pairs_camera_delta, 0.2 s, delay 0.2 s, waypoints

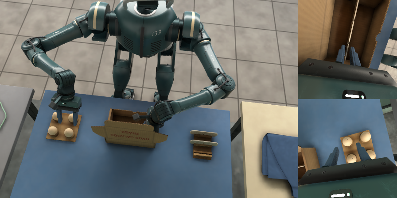R -345 95 1181, -11 83 54, -99 -15 4, 55. L -20 129 1220, -37 40 84, 11 -88 46, 16. Base. Camera 1189, 4 -47 -88

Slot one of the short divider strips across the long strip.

R: position x=+0 y=+0 z=+0 | L: position x=+34 y=-30 z=-46 rotation rx=-0.1 ry=+0.0 rz=-0.1 grip=+10 | base forward=+0 left=+0 turn_left=+0.0
